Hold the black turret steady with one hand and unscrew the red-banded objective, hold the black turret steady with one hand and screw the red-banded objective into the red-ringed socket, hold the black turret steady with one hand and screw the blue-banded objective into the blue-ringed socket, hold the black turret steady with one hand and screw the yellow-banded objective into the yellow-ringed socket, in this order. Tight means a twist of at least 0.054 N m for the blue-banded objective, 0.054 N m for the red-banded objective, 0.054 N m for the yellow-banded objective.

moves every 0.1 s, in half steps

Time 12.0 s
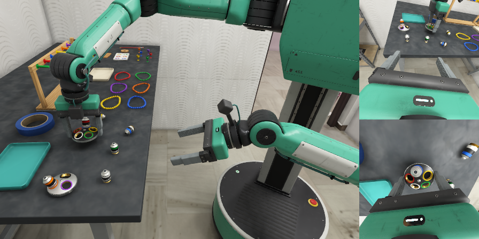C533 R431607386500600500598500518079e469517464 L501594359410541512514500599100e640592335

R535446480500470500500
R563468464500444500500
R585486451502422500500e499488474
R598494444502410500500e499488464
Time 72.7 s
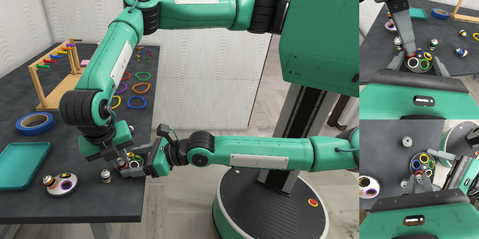C533 R465608357515594529590475535021e473524428 L467614364410541514515500599079e609578347

hold
R502496500500496498510
R502496500499486494506
R504496501492452485500
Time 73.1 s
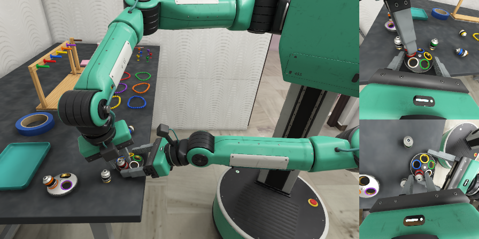C533 R465608357516594529588473539031e473525427 L467614364410541514515500599079e609578347

R504498501485416474500
R502498502484398470500
R502498502484394470500
R502496500482394467500
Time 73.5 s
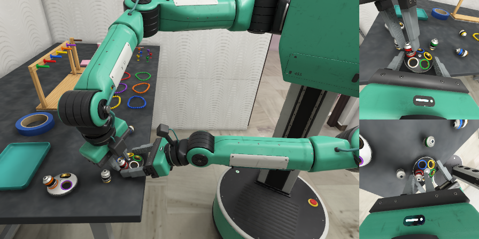C533 R465608357516594529547467582027e473526428 L467614364410541514515500599079e609578347

R502496500482396467500
R502498500482396467500
R504498503482394467500
R504498503482394467500e501504492
